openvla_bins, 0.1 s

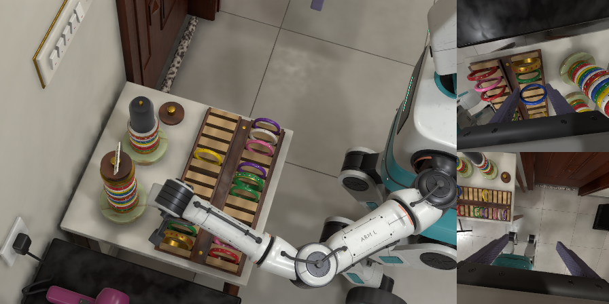R 215 -377 1484, -6 46 89, 33 -83 45, 128. L -103 136 1551, 0 18 98, -94 -34 7, 70. Base. Camera 1531, 6 -46 -89

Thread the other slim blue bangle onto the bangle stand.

128 128 128 128 128 128 255 126 119 121 119 122 139 121 128 128 128
